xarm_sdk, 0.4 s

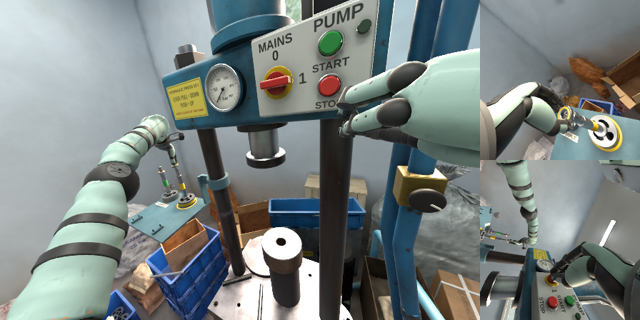R 373 92 1273, 68 69 -23, -52 68 52, 0, tips 11 35 104, 18 42 105, 4 42 105. L 463 753 1102, 0 -1 -100, -46 -89 1, 24, tips 13 -21 104, 18 -58 105, 3 -58 105. Base. Head 43 10. Camera 196 66 1311, 66 67 -34, 66 -73 -16
right.set_servo_cartesian([373.1, 92.4, 1272.8, 113.4, 55.4, 155.1])
right.set_gripper_position(0)
right.move_thumb(11.1, 35.2, 103.6)
right.move_index(18.1, 41.5, 105.1)
right.move_middle(3.8, 41.6, 105.1)
left.set_servo_cartesian([462.8, 752.9, 1102.4, 179.6, -0.2, -27.2])
left.set_gripper_position(255)
left.move_thumb(12.9, -20.9, 104.2)
left.move_index(17.9, -57.6, 104.9)
left.move_middle(3.0, -57.7, 104.8)
base.move(0.0, 0.0, 0.0)
head.move(43.2, 9.6)

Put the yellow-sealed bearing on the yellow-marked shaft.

right.set_servo_cartesian([373.2, 92.2, 1272.7, 113.4, 55.4, 155.1])
right.move_thumb(11.5, 37.9, 102.7)
right.move_index(17.4, 38.6, 104.3)
right.move_middle(4.0, 41.3, 105.4)
left.set_servo_cartesian([463.6, 749.0, 1098.7, 179.6, -0.1, -27.2])
left.set_gripper_position(95)
left.move_thumb(14.7, -39.0, 98.9)
left.move_index(17.2, -46.0, 101.6)
left.move_middle(3.4, -51.7, 102.8)
head.move(43.1, 9.7)
